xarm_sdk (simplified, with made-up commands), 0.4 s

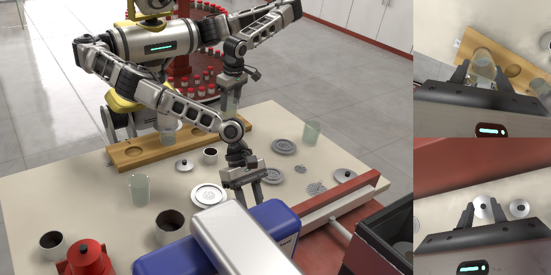R 698 -23 61, 58 0 -82, 0 -100 0, 37. L 290 175 103, 0 0 -100, 26 -97 0, 57. Base. Camera 1175 -475 737, -69 44 -58, 51 86 4
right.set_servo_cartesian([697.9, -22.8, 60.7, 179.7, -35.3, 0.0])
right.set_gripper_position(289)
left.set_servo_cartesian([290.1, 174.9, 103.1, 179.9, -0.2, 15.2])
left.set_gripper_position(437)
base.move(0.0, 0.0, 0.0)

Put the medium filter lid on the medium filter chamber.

right.set_servo_cartesian([700.0, -21.0, 51.1, 180.0, -35.9, 0.0])
left.set_servo_cartesian([288.8, 174.2, 97.0, 179.8, -0.1, 15.1])
left.set_gripper_position(359)
